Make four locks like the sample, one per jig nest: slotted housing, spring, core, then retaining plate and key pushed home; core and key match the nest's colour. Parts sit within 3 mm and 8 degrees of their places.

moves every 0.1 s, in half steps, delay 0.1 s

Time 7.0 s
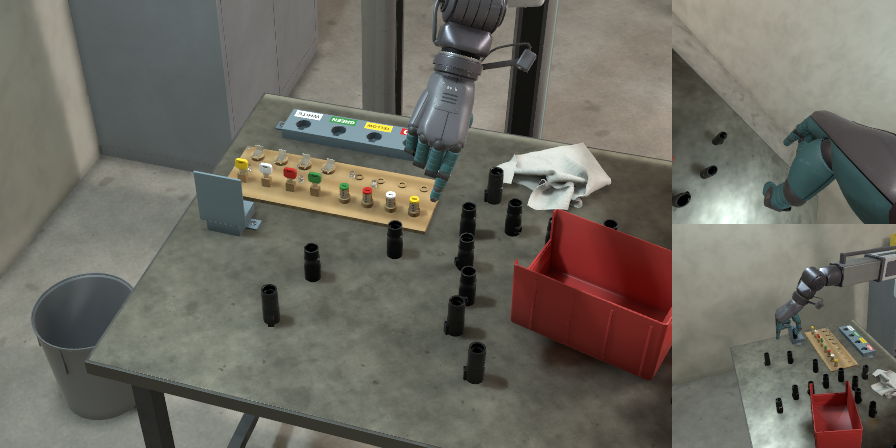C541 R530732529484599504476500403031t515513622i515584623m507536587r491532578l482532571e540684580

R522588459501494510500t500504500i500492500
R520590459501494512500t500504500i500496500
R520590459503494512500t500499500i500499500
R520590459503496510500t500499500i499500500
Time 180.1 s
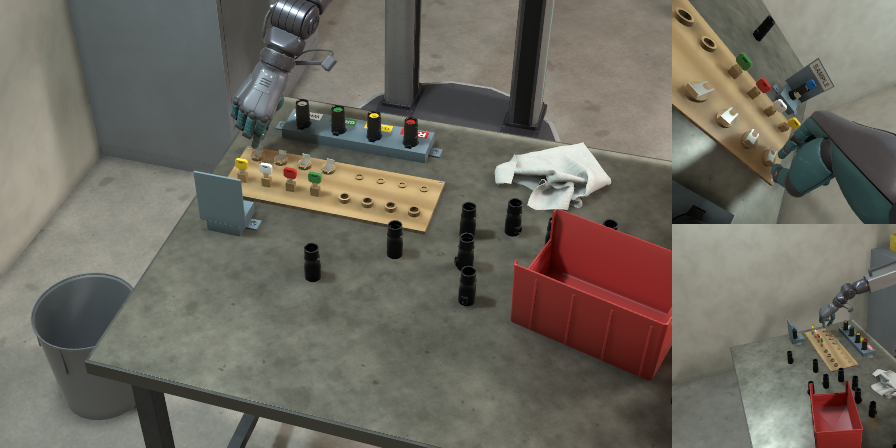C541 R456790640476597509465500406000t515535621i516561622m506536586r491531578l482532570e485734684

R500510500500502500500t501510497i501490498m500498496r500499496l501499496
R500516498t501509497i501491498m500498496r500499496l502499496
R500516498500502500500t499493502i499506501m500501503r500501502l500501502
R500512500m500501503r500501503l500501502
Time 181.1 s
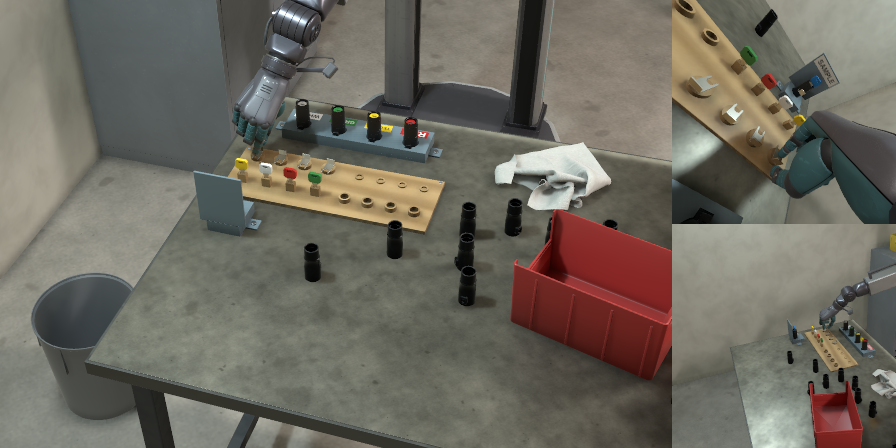C541 R456794640476597510464500407001t515533622i516562622m506537586r491532578l482532570e486737683

Rt500505500i500497499
R498500500500500500500t500504500i499504501
Rt500504500i499505501
Rt500504500
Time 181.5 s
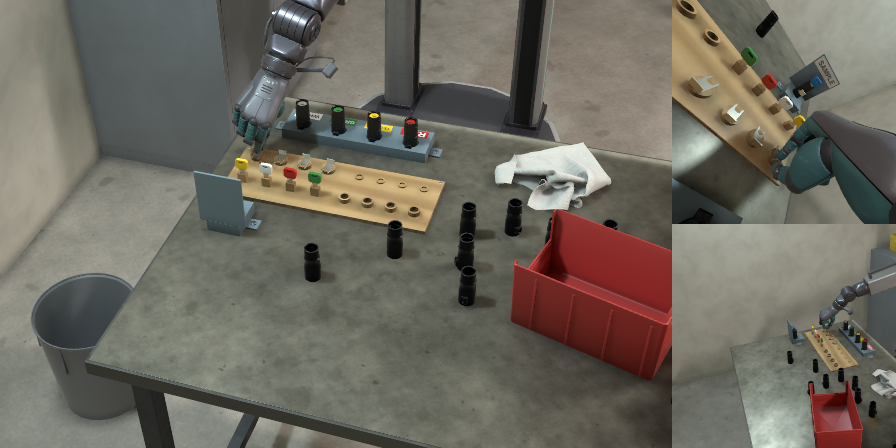C541 R456794640476597510464500407000t515539622i516561622m506537587r491532578l482532570e486737683

Rt500505500i500499500
Ri501496499
Ri501496499m500499500
Ri500497499
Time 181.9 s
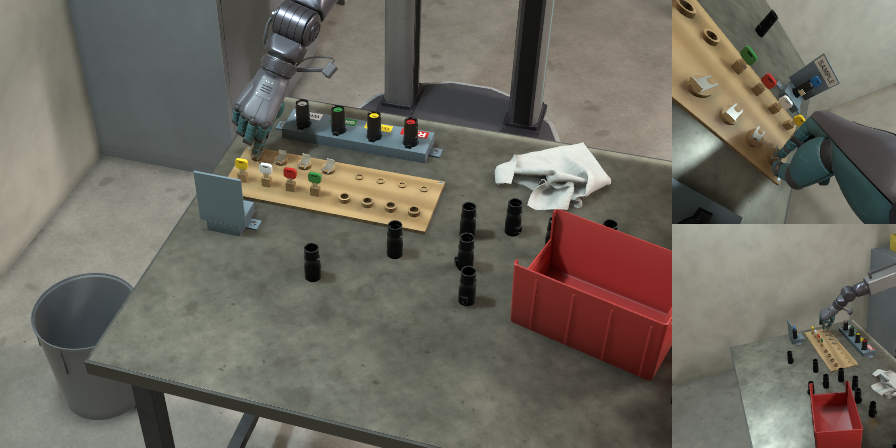C541 R456794640476597510464500407000t516541623i516560622m506537587r491532578l482532570e486737683

Ri499504501
Ri499506501
Ri499504501
Ri500499500
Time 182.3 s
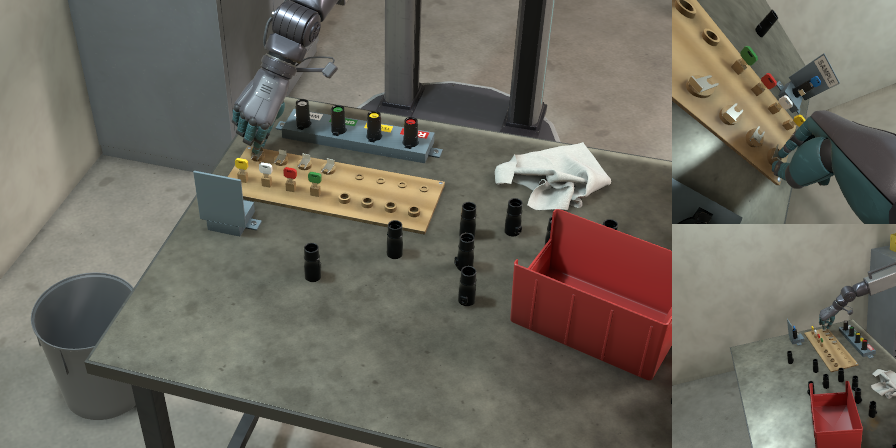C541 R456794640476597510464500407000t516541623i515564622m506537587r491532578l482532570e486737683

hold
Ri500496499
Ri500495499
hold
Ri499503501
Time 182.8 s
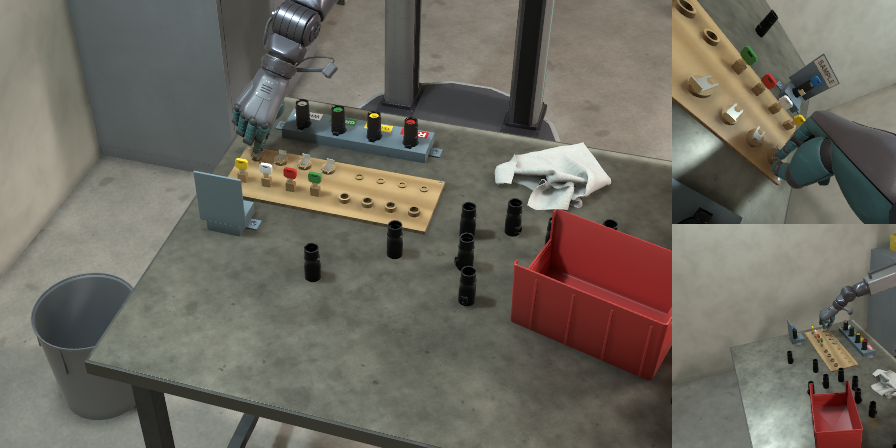C541 R456794640476597510464500407000t516541623i516558621m506537587r491532578l482532570e486737683

Ri500501500
Ri500497500
Ri500497500
hold
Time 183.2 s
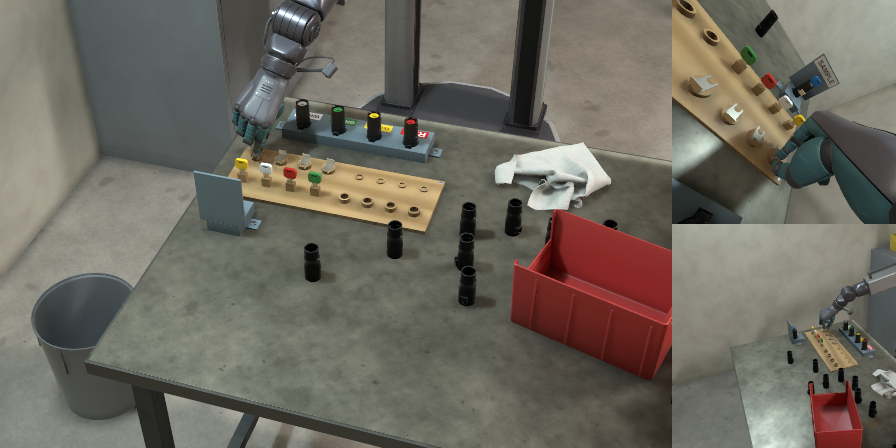C541 R456794640476597510464500407000t516541623i516557621m506537587r491532578l482532570e486737683

Ri500497499
Ri501496499
hold
Rt499496499i499503501
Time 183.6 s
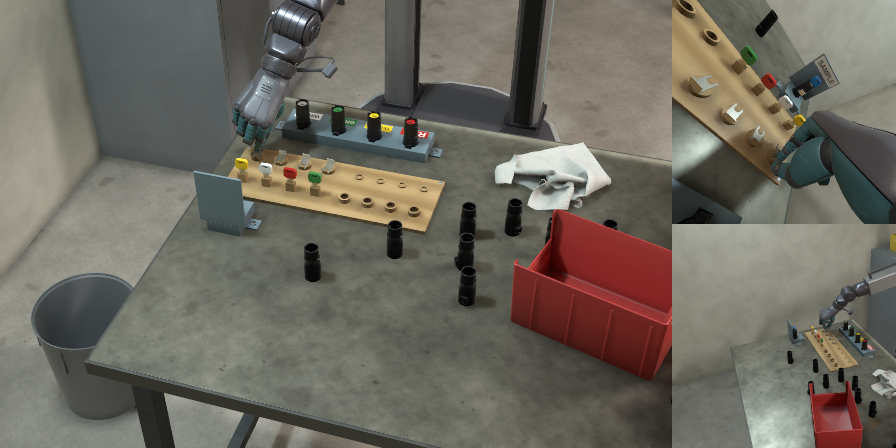C541 R456794640476597510464500407000t516540623i517555621m506537587r491532578l482532570e486737683

Rt499492498i499508501
hold
Ri500504501
Rt500499500
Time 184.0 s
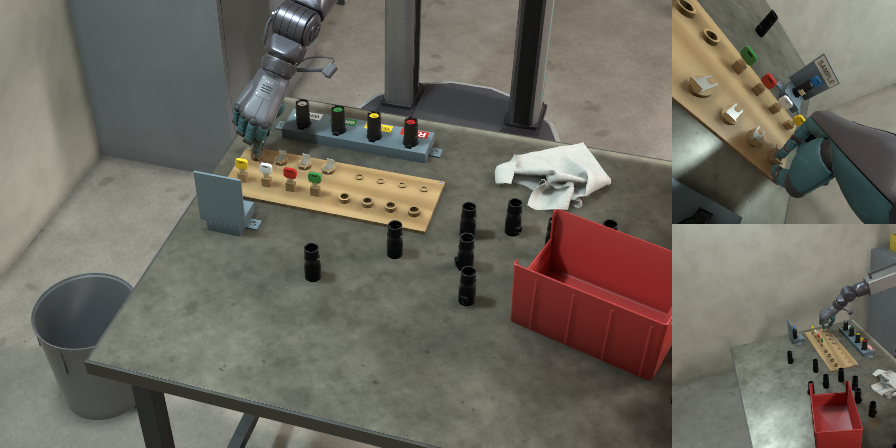C541 R456794640476597510464500407001t515533621i516563622m506536587r491532578l482532570e486737683

Ri500499500
hold
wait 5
Ri499503500
Rt500503500
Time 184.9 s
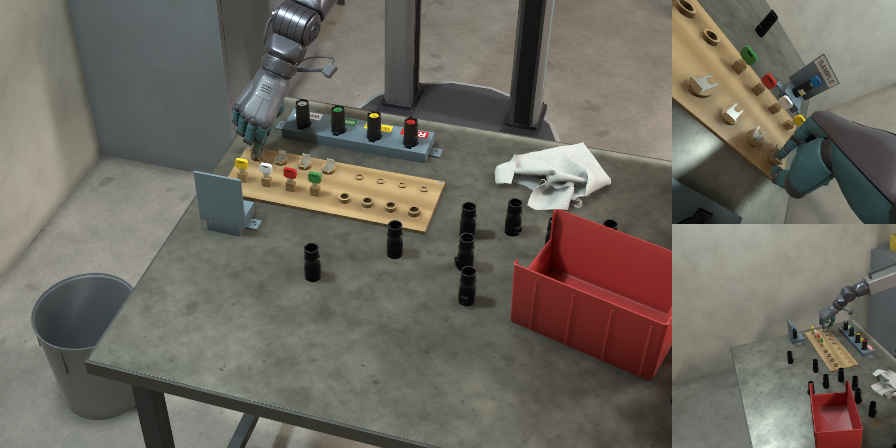C541 R456794640476597510464500407000t515533622i516562622m506536587r491532578l482532570e486737683

Rt500504500
Ri499503501
Rt500504500
Rt500503500
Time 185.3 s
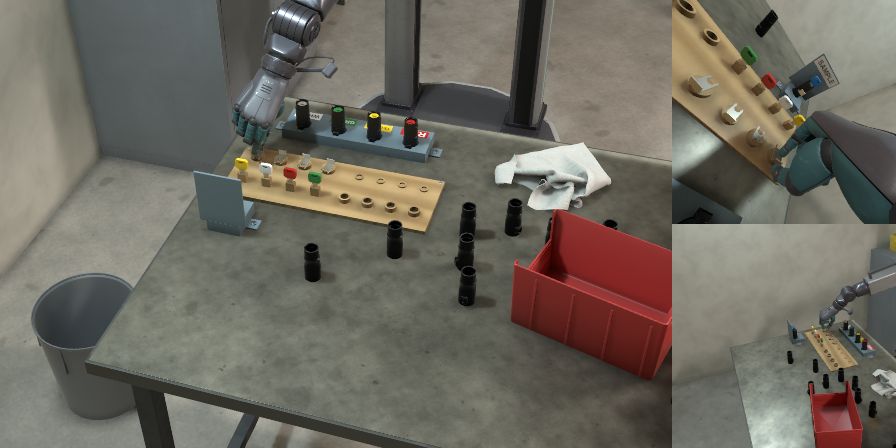C541 R456794640476597510464500407000t515537622i515566623m506536587r491532578l482532570e486737683

Rt500503500i500497499
Rt500503500i501495499
Rt500504500i500497500
Ri500502501
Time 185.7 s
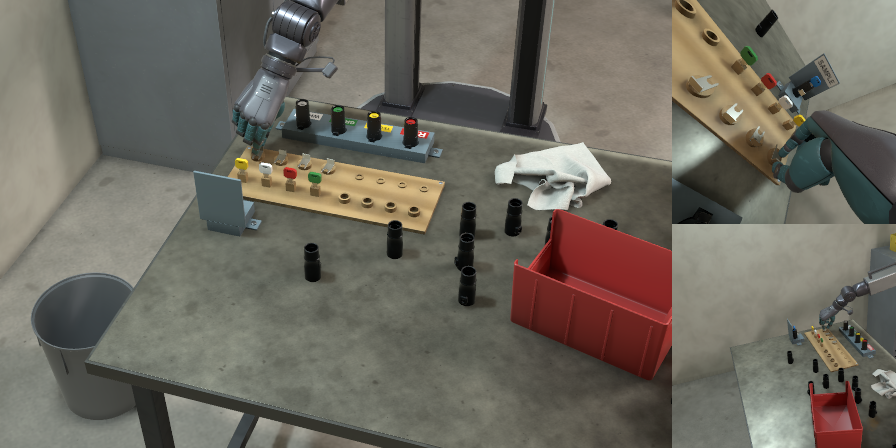C541 R456794640476597510464500407000t515540622i516563622m506537587r491532578l482532570e486737683

Rt500504500i500502501
Ri500498500
Ri501496499
Ri501495499
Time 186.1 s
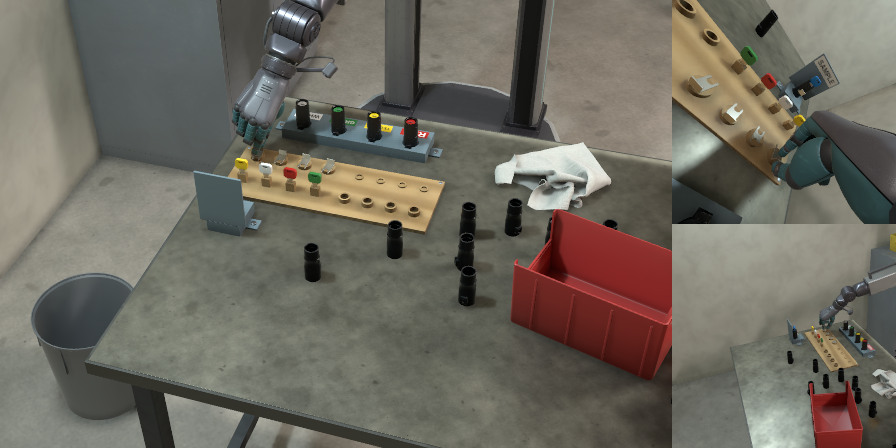C541 R456794640476597510464500407000t515540623i516562622m506537587r491532578l482532570e486737683

hold
Ri499504501
Ri499504501
hold
Ri500498500
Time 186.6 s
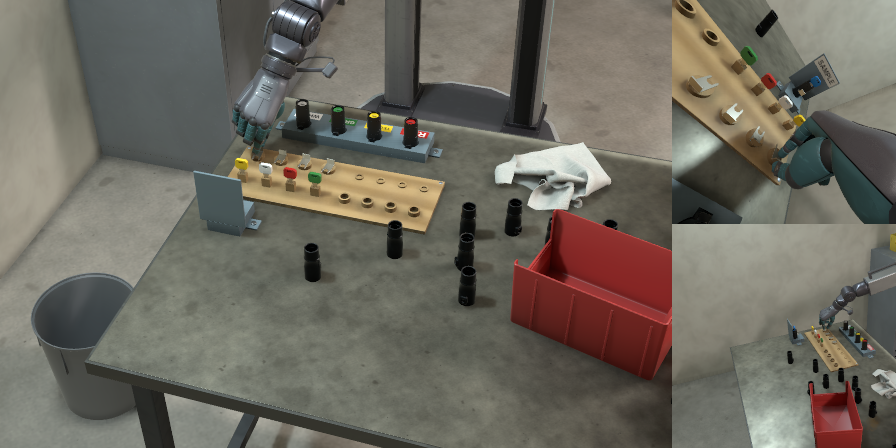C541 R456794640476597510464500407000t515540623i516564622m506537587r491532578l482532570e486737683

Ri501496499
Ri501495499
hold
Ri499504501
hold
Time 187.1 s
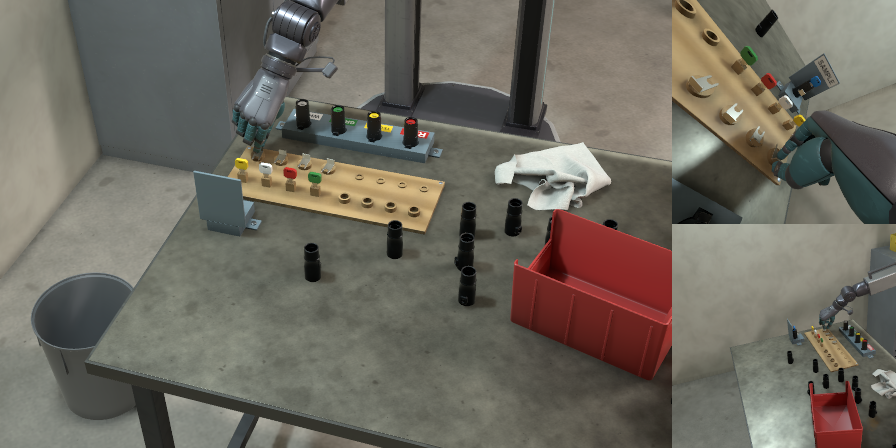C541 R456794640476597510464500407000t515540623i516560622m506537587r491532578l482532570e486737683

Ri499503501
Ri500498500
Ri501496499
Ri501495499
hold
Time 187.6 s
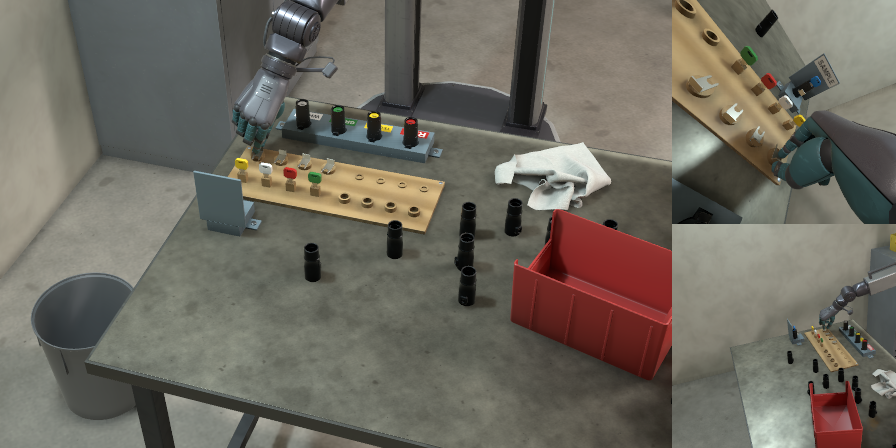C541 R456794640476597510464500407000t515540623i516560622m506537587r491532578l482532570e486737683

Ri499504501
hold
Rt500502499i500499500
Rt500494499i500499500
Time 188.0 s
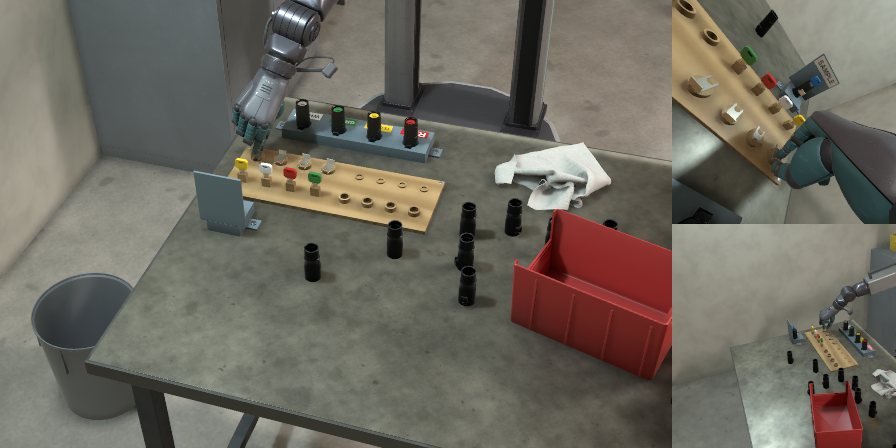C541 R456794640476597510464500407000t516540623i516562622m506537587r491532578l482532570e486737683

Ri500499500
Ri500502500
hold
hold
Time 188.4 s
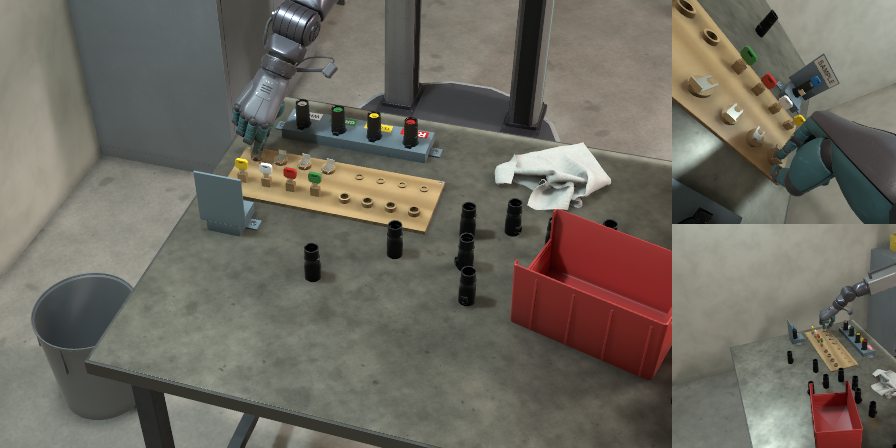C541 R456794640476597510464500407000t515534622i516561622m506536587r491532578l482532570e486737683

Rt500499500
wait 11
Rt500504500i499505501
Rt500506500i499504501
Ri500502501
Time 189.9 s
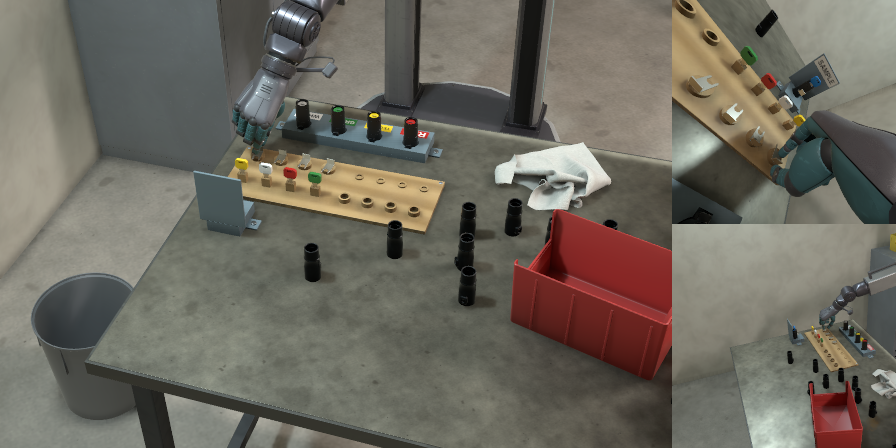C541 R456794640476597510464500407000t515536622i515565623m506536587r491532578l482532570e486737683

Rt499505500i500497500
Rt500505500i501495500
Ri501495499
Rt500505499i501495499
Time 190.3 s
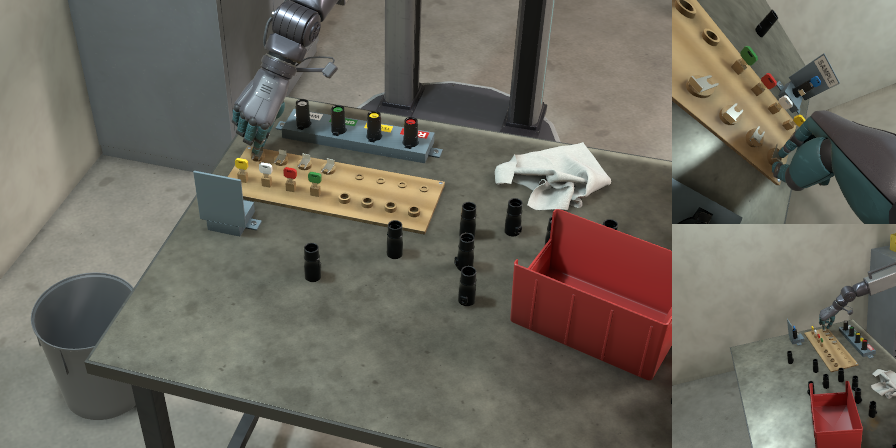C541 R456794640476597510464500407000t515540623i516561622m506537587r491532578l482532570e486737683

hold
Ri499503501
hold
hold
Ri500497499
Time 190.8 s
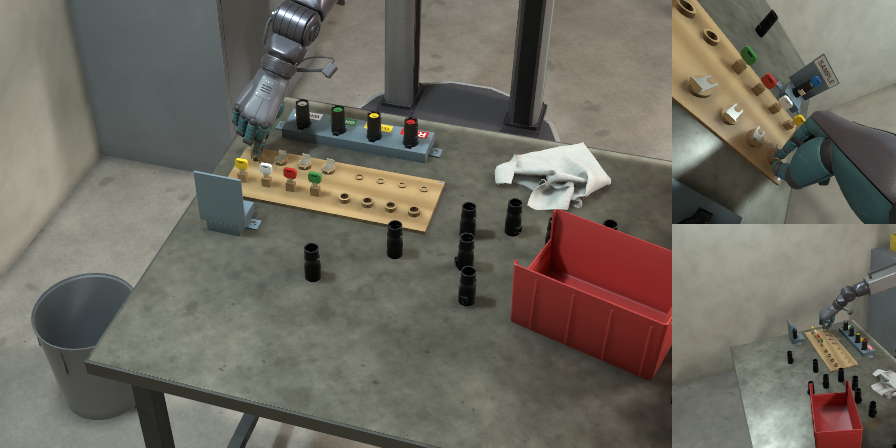C541 R456794640476597510464500407000t516541623i516560622m506537587r491532578l482532570e486737683

hold
hold
Rt499501499i499505501
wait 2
Ri500499500
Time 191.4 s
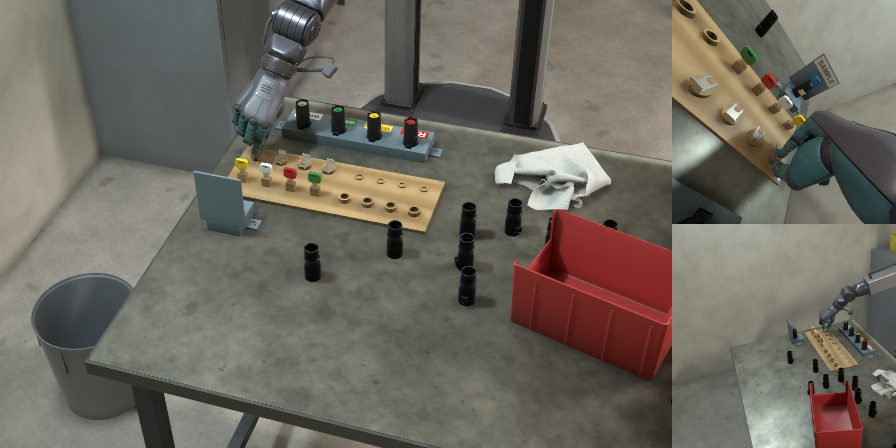C541 R456794640476597510464500407000t515540622i515564622m506537587r491532578l482532570e486737683

Rt500501499i501497499
Ri501496499
Rt499500500i500499500
Rt499499500i499504501
Ri499504501
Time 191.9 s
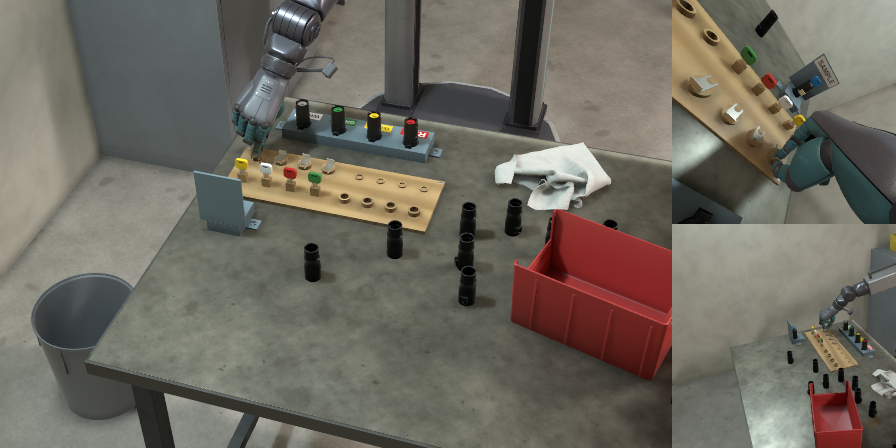C541 R456794640476597510464500407000t515539622i516562622m506537587r491532578l482532570e486737683

Ri500499500
Ri501496499
Ri501495499
hold
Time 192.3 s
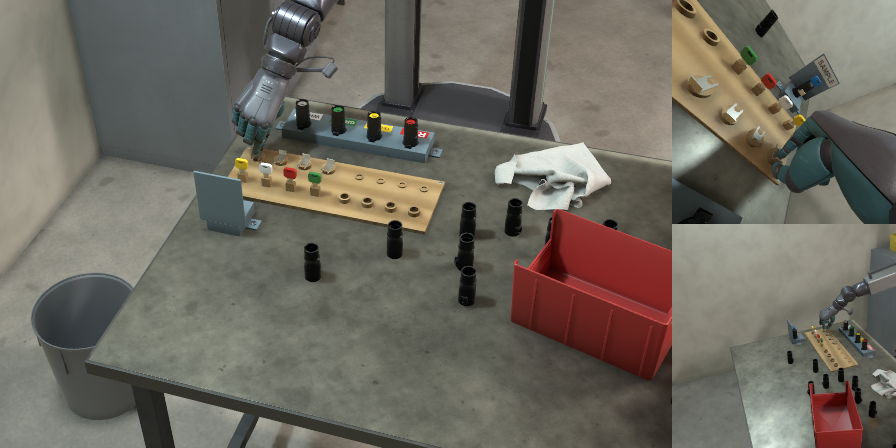C541 R456794640476597510464500407000t515539622i516560622m506536587r491532578l482532570e486737683

Ri499504501
hold
Ri499503501
Ri500498500
Ri501496499
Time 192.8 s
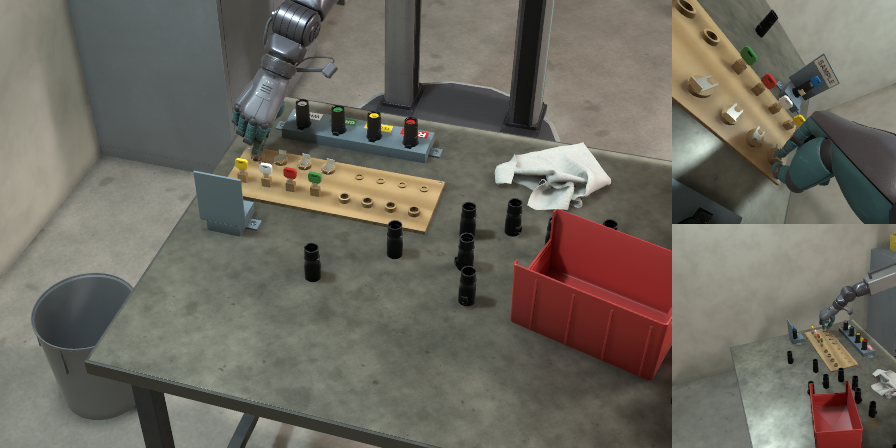C541 R456794640476597510464500407000t515539622i516563622m506536587r491532578l482532570e486737683

Rt500498500i500497500
Rt500495500i500501500
hold
Ri500501500
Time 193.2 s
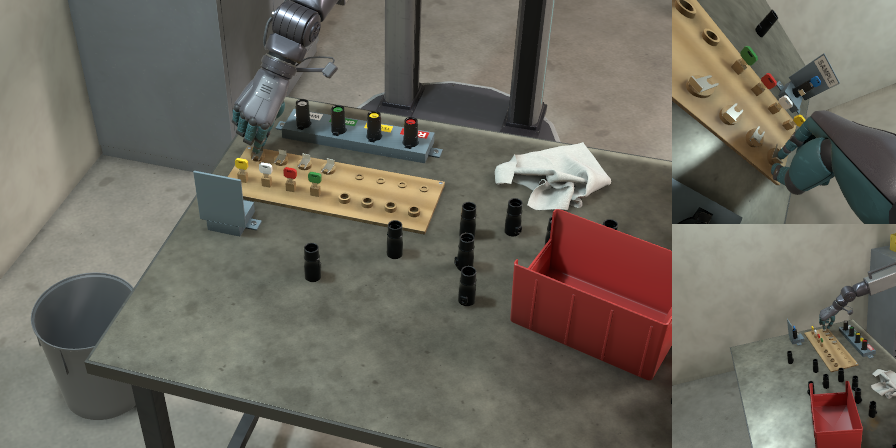C541 R456794640476597510464500407000t515535622i516562622m506536587r491532578l482532570e486737683

hold
hold
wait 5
Rt500503500i499505501
Rt500506500i499503501
